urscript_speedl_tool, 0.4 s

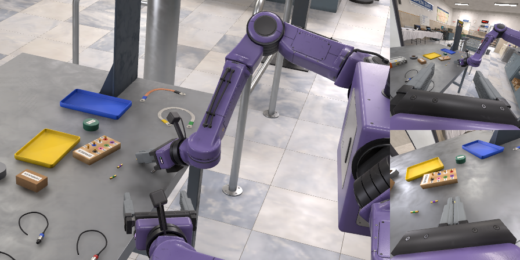R -59 876 1451, -72 47 51, 58 0 81, 5. L -13 697 998, -18 7 98, 98 -1 18, 94. Camera 894, 4 48 88, 100 -9 0

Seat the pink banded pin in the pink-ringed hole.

speedl(in_tool([0.025, -0.001, -0.012, 0.00, 0.00, -0.03]), a=5) # right
rq_move(255) # right
speedl(in_tool([0.000, 0.000, 0.000, 0.00, 0.00, 0.00]), a=5) # left
rq_move(0) # left
